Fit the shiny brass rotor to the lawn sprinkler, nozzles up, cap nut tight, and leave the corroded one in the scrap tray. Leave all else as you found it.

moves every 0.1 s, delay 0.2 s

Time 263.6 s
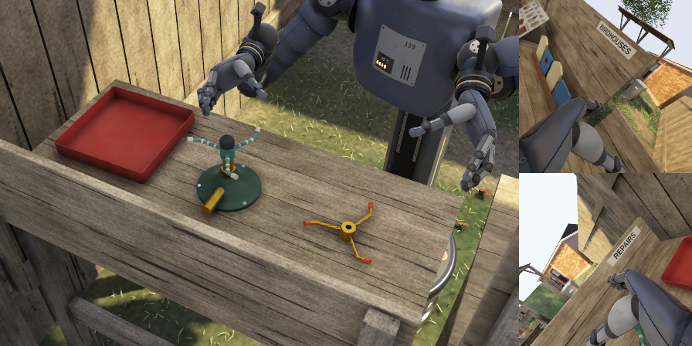C545 R490683487523510403403501477096t515488623i521606624m504606625r487607622l472604602e497745586 L577662424421528446441488580096t515512623i521394624m504394625r487393622l472396602e677633463

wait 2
Ri501500500r500489501l500498501
Ri502500500m501500500r500458494l502476507
Rm502500500r502437467l506446496
Rm502500500r503451448l507440468
Ri501500500r502479458l505464455
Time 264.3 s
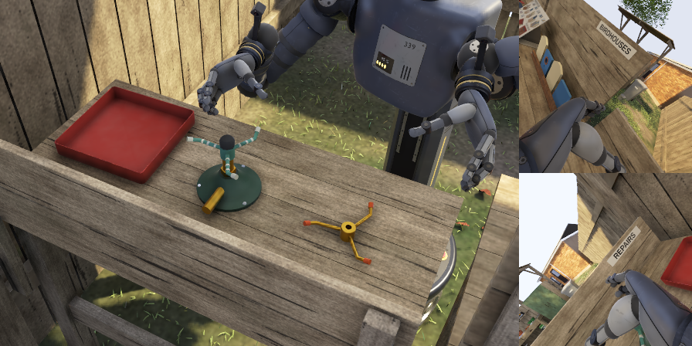C545 R490683487522510403403501477096t515488623i523605624m505606625r488560612l474574609e497745586 L577662424421528446441488580096t515512623i521394624m504394625r487393622l472396602e677633463

Rl501490466
Rl500501485
Rt500501500i500499500m500499500r500501495
R499500502504503498500t500509501i500488501m500491500l500501497 L504502496499501496500
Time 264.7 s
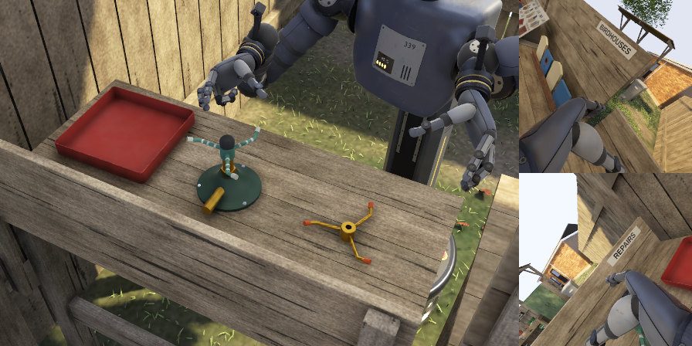C545 R490683487522510403403501477096t515488623i524605624m506606625r490539570l478538562e497745586 L577662424421528446441488580096t515512623i521394624m504394625r487393622l472396602e677633463

R497501505509509494500t500511501i500485501m500488500 L510504489498503489500
R496502508516515490500t500514501i500487500m500488500 L519507481497507481500
R495503510522519487500t500512500i500489500m500488500l501500500 L527509477497511474500
R495502509521518487500t500512500i500488500m500488500 L527509480497512476500e533546501
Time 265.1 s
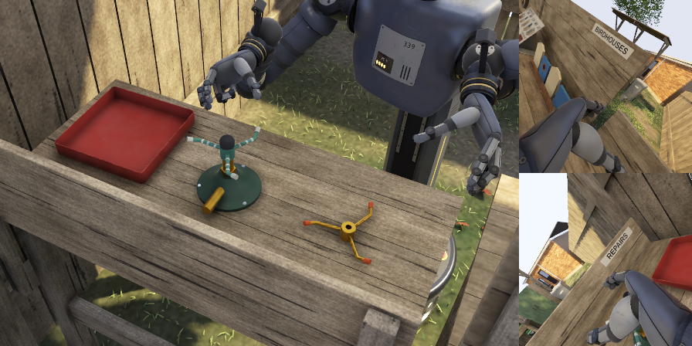C545 R488684489512521403401511491078t515500624i524590625m506594625r490540566l478539560e494740578 L582664420423539449445500583096t515512623i521394624m504394625r487393622l472396602e683639463

R496502507516514490500t500513500i500488500m500488500e482466475 L522507489499511483500e525548497
R498501504512510493500t500511500i500495500m500489500e463447507 L516505495500510488500
R497501504511509494500t500503500i500496500m500495500e451425530 L514503497500509489500e516524507
R494502507511510494500t500502500m500496500e460420531 L514503498500509489500e516502520
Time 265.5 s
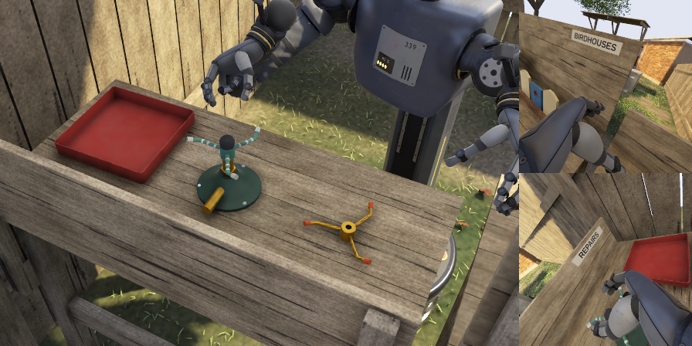C545 R486686492496544410405525516048t515515624i524577625m506579625r490540566l479539560e483723568 L592669414429559461462514591096t515512623i521394624m504394625r487393622l472396602e695660463

R494503508512510493500t500503500e474426522 L517504501500511493500e520494532
R495503506512510492500t501515498i499493499m500492498r500500498l500500498e486432514 L519507505500514498500e525498542
R496502505513511491500t500504500i500498500m500498500r500500499l500500499e493439507 L520510508500515501500e524500546
R496502505513511491500t500497500i500502500m500501500r500500501l500500501e499446502 L520511510501515502500
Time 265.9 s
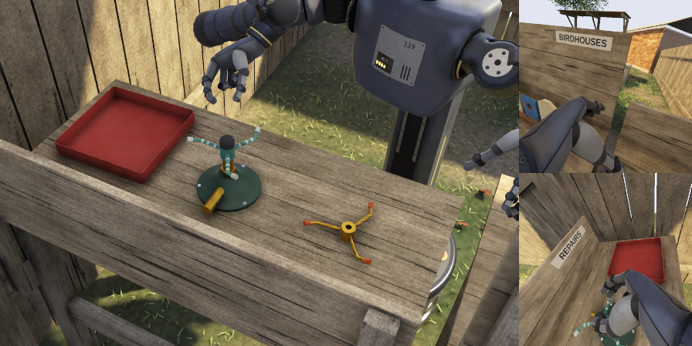C545 R483688495487559420412530536037t515521624i523573625m506574625r490540566l479539559e471691578 L598671415430566474480517596096t515512623i521394624m504394625r487393622l472396602e703660475

R495503505514513491500l500500501e503448498 L516514510497516504500
R493504506518516489500r500500501e508446493 L509521510490517508500
R492505507521518487500e513446489 L503529511486518511500
R493505506521518487500e515453487 L494532508483515508500
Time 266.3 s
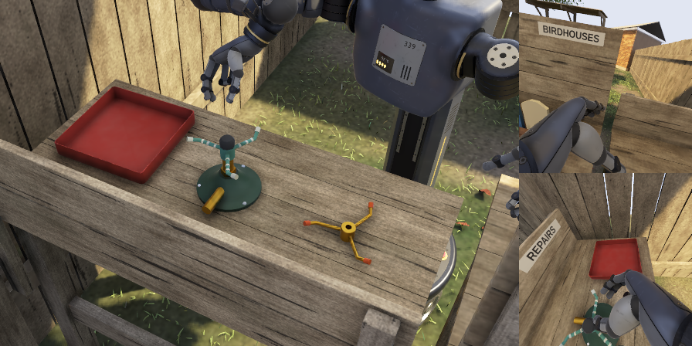C545 R481690498482577439426531560041t515519624i523575625m506575625r490540566l479539560e472667577 L605677420421560488503524597096t515512623i521394624m504394625r487393622l472396602e711663493

R493506505519517488500e517460484 L482531504480512502500
R492508505520517488500e519465481 L471529502480510496500
R491510506522519486500e524466474 L458525501481508487500
R490510506522519486500e528468469 L448518501483505478500
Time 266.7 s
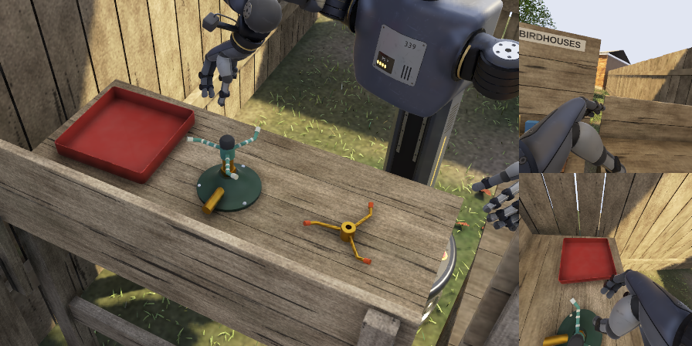C545 R478694502486594470451520585042t515518624i523575625m506575625r490540566l479539560e479649571 L598690423416553488520550584096t515512623i521394624m504394625r487393622l472396602e712683489

R491508505518516489500e526476471 L443509501487502471500
R493506504513512492500e521485476 L443502503492501468500
R496503503507507496500e512493486 L445497506496500468500
Re504498496 L450493508499499470500
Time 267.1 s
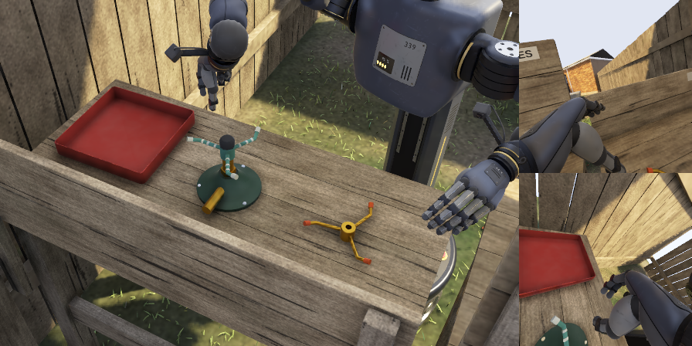C545 R475697505499600498476501597042t515518624i523575625m506575625r490540566l479539560e490638558 L575696423441578480545552572096t515512623i521394624m504394625r487393622l472396602e695682458

L461492509500499475500
L473493507500499482500
L486496504500499490500
hold
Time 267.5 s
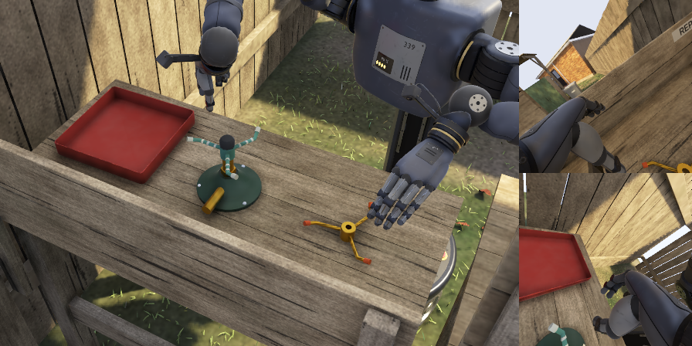C545 R474697505500600500478500597042t515518624i523575625m506575625r490540566l479539560e491638557 L559694426474594479561532573096t515512623i521394624m504394625r487393622l472396602e664677436

L501500499500500500500
hold
B500500501
B501500511
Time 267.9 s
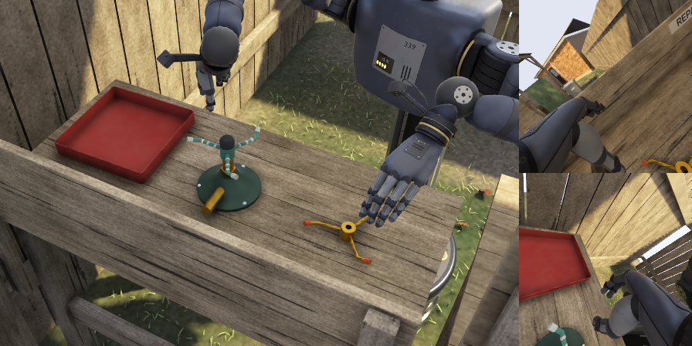C545 R475697505499600500477500597042t515518624i523575625m506575625r490540566l479539560e491638557 L558694426477595480561530573096t515512623i521394624m504394625r487393622l472396602e661676435

B503500529
R501500498 L502500499 B505500546
R502500497500499500500 B505500552
R502500498 B504500547
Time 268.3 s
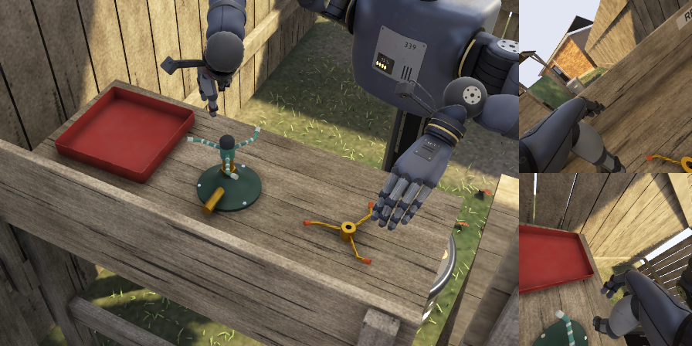C545 R478697495500600500470500595042t515518624i523575625m506575625r490540566l479539560e491638548 L568693422479595478556531577096t515512623i521394624m504394625r487393622l472396602e670676439

B503500532
B502500513
R497500503 L497499502
hold
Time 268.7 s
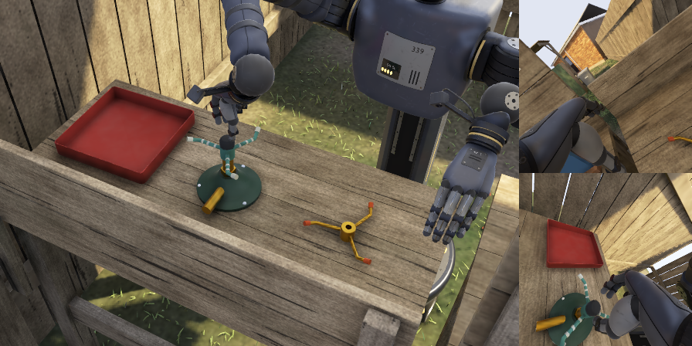C545 R486697481500600500460500592042t515518624i523575625m506575625r490540566l479539560e493638535 L583693417481595476547531583096t515512623i521394624m504394625r487393622l472396602e682676446

R500500501500501500500
hold
R501499499500500500500
hold
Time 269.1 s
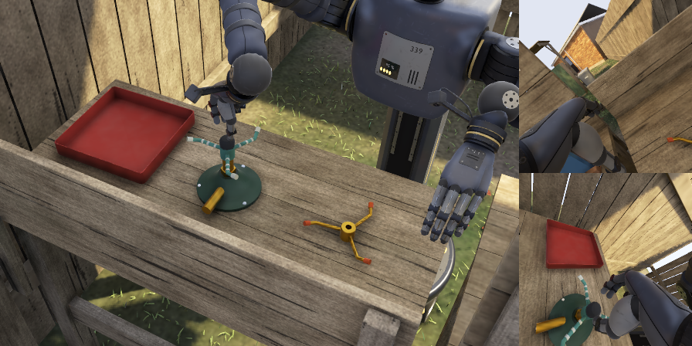C545 R485697482500600500461500592042t515518624i523575625m506575625r490540566l479539560e492638536 L581693418481595476548531582096t515512623i521394624m504394625r487393622l472396602e681676445

hold
hold
hold
hold
Lr500502501
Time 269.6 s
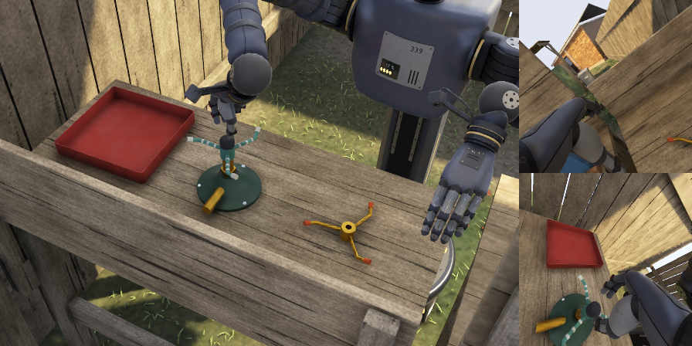C545 R485697482500600500461500592042t515518624i523575625m506575625r490540566l479539560e492638536 L581693418481595476548531582096t515512623i521394624m504394625r487393622l472396602e681676445

Li501500500m501500500r500525500l501510505
Li502500500m502500500r501555484l504540505
Li502500500r502558458l507562483
Lr502536448l506550456
Lr501511464l503522457
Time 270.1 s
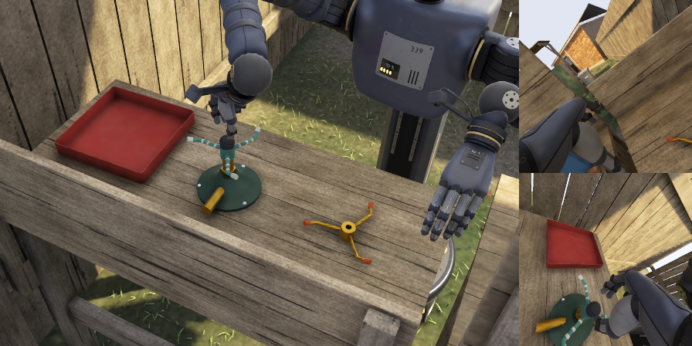C545 R485697482500600500461500592042t515518624i523575625m506575625r490540566l479539560e492638536 L581693418481595476548531582096t515512623i523395624m505394625r488438613l475426609e681676445

Lr501501485l500501478
Lr500500496l500499494
R500502500t500501500 Ll501500498
R501511501t500509499i500496500m500497500r500500499l500500499e502499499 Lr500500499l501500498
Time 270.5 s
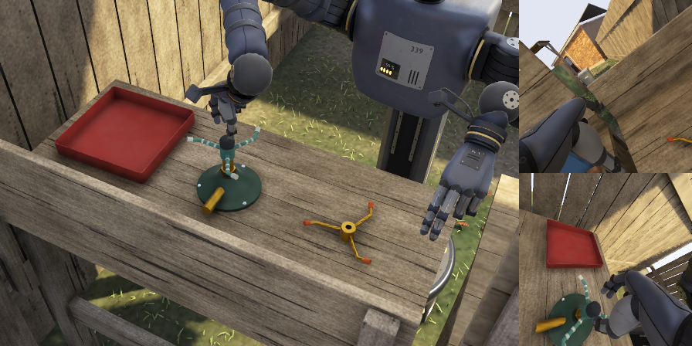C545 R485697481500600500461500592042t515518624i523575625m506575625r490540566l479539560e492638536 L581693418481595476548531582096t515512623i523394624m506394625r490460567l478461563e681676445

R502519501t500503500i500497500m500498500r500500499l501500500e503498498
R501521501t501511498i500495499m500495499r500500499l501500499e501502497 Ll500500498
R500519501t500498500i501500500m500500501r500500501l500500501e498505497
R500511500m500501501e498504498 Ll500500499
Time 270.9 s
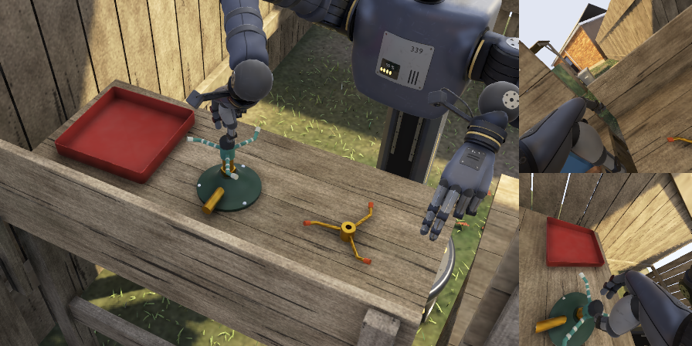C545 R486703482500600500461500592034t515523624i523572625m506572625r490540566l479539559e493638535 L581693418481595476548531582096t515512623i523394624m506394625r490460566l479461561e681676445

Rt499494502i500502501e499502499
Rt500497501
Rt500499500
hold
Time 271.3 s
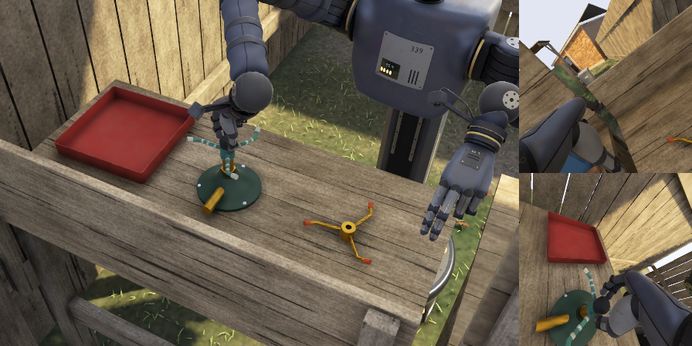C545 R486707482500600500461500592037t515521625i524573626m506572626r490540566l478539560e492639534 L581694418481595476548530582096t515512623i523394624m506394625r490460566l479461560e681676445

Rt500502500i500498500m500498500
Rt500505500i500494500m500494500
Ri500494500
R500500500500499500500t500504500i500494500m500494500
Rt500499500i500494500m500494500
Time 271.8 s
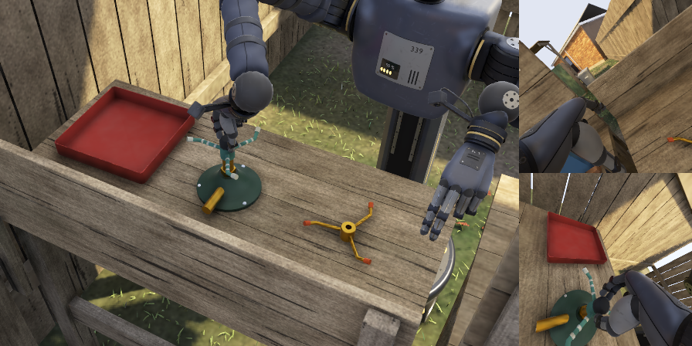C545 R486707482500600500461500592029t515524624i524568626m506568626r490540566l478539560e492639534 L581693418481595476548531582096t515512623i523394624m506394625r490460566l479461560e681676445

R500500500500498500500t500501499i500498499m500498499
Rt501517495i499492497m500493496r500500498l501500498
R500500500500494500500t503532489i498486495m500487493r500500497
R500500500500486500500t504538484i497481493m499483492r500500497l501500497
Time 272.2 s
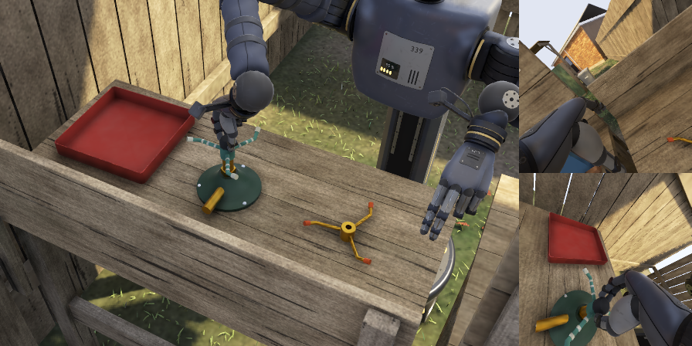C545 R486707482500600500459500591025t515525624i524565625m506565625r490540566l479539560e492639534 L581693418481595476548531582096t515512623i523394624m506394625r490460566l479461560e681676445

R500499500500473500500r500500497
R499499500500459500500i497480493m500483493r500500497l501500497e495488520
R499499500500450500500t498536485r500500497
R499499499500447500500r500500497l500500498e487491534
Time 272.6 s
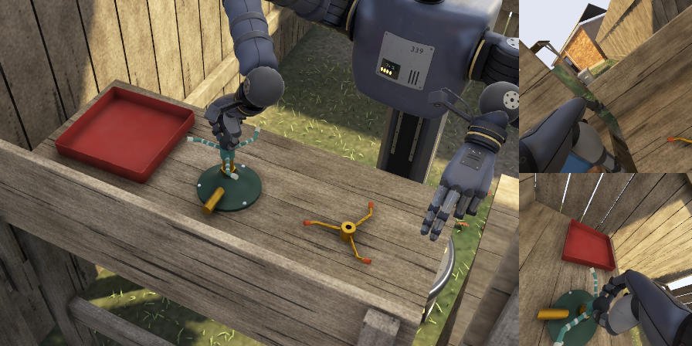C545 R486707482500600500427500569022t521527624i523566625m505563624r490540562l479539556e491636539 L582693418481595476548531582096t515512623i523394624m506394625r490460566l479461560e681676445

R499500499500446500500t496536484r500500497l500500498
R500500500500446500500e473511543
R500500501500447500500m499482491r500501498l500501498
R500500501500448500500
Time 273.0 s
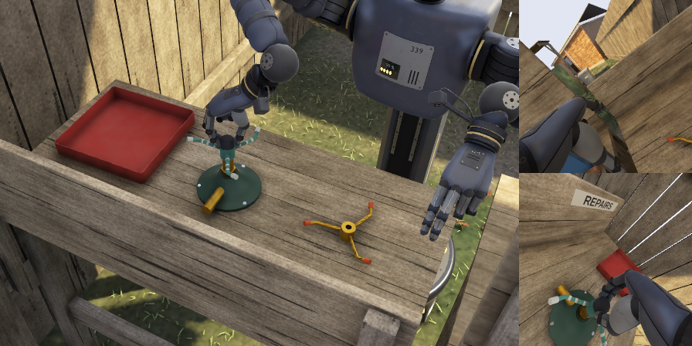C545 R486707482500600500400500495023t514528624i524565625m506565626r490540559l479539553e483636555 L582693418481595476548531582096t515512623i523394624m506394625r490460566l479461560e681676445

R500500501500448500500
R500500501500447499500t505535485r499501499l500501499e481526546
R499500501500449499500
R499500501500453500500
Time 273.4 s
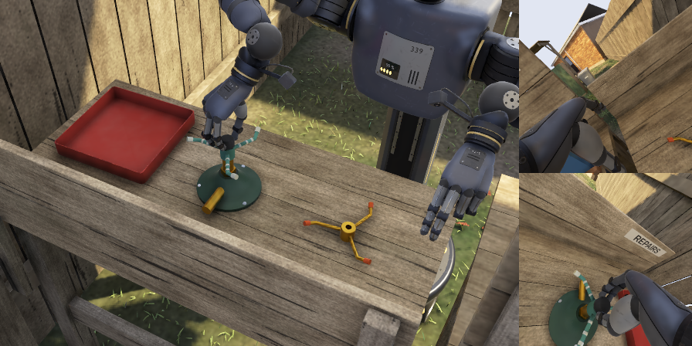C545 R486707482500600500434500425022t513528624i524565625m505565625r490541557l479541552e473646575 L581693418481595476548531582096t515512623i523394624m506394625r490460566l479461560e681676445

R500500501500456500500r500502499l500501499
R500500500500458499500
R499500500500459499500e491528502
R500500500500458499500e490535492
